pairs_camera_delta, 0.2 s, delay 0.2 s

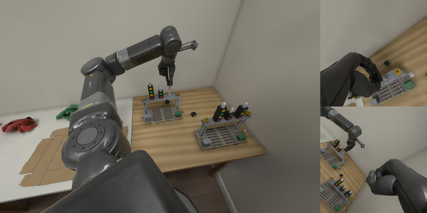R 313 -145 138, 10 52 85, -41 -76 51, 0, tips 35 65 102, 20 42 64, 6 40 64, -10 38 59, -22 38 54. L 53 -138 596, 9 83 56, 16 54 -83, 21, tips 15 -29 124, 24 -64 126, 6 -65 125, -10 -43 56, -22 -41 51. Base. Head 52 43. Camera 588, -6 -70 -71

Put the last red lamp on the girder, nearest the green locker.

R: position x=+0 y=+0 z=+0 rotation rx=+0.1 ry=+0.0 rz=+0.0 thumb thumb_x=+0 thumb_y=+0 thumb_z=+0 index index_x=+0 index_y=+0 index_z=+0 middle middle_x=+0 middle_y=-1 middle_z=+0 ring ring_x=+0 ring_y=-1 ring_z=+0 little little_x=+0 little_y=+0 little_z=+0 | L: position x=+0 y=+3 z=+3 rotation rx=-0.1 ry=-0.5 rz=-0.6 grip=-15 thumb thumb_x=+2 thumb_y=-20 thumb_z=-7 index index_x=-1 index_y=+11 index_z=-4 middle middle_x=-1 middle_y=+10 middle_z=-4 ring ring_x=+0 ring_y=+0 ring_z=+0 little little_x=+1 little_y=+1 little_z=+1 | base forward=+0 left=+0 turn_left=+0.0
